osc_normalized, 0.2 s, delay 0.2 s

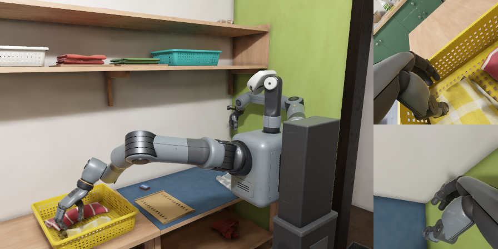R 701 -419 275, 0 0 -100, 91 -42 0, 45, tips 17 16 124, 26 78 124, 6 78 125, -15 78 121. L 444 670 92, -1 0 -100, 12 -99 0, 45, tips 17 -16 124, 26 -77 124, 6 -77 125, -15 -77 121. Base. Camera -602 804 663, 82 -53 -20, -55 -84 -2

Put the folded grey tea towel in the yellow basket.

[0.000, 0.000, 0.000, 0.000, 0.000, 0.000, 0.06, 0.000, 0.000, 0.000, 0.000, 0.000, 0.000, 0.000, 0.000, 0.000, 0.000, 0.000, 0.000, 0.014, -0.042, 0.082, 0.001, -0.001, -0.026, 0.05, 0.000, 0.000, 0.000, 0.000, 0.000, 0.000, 0.000, 0.000, 0.000, 0.000, 0.000, 0.000, 0.000, 0.000, 0.000]
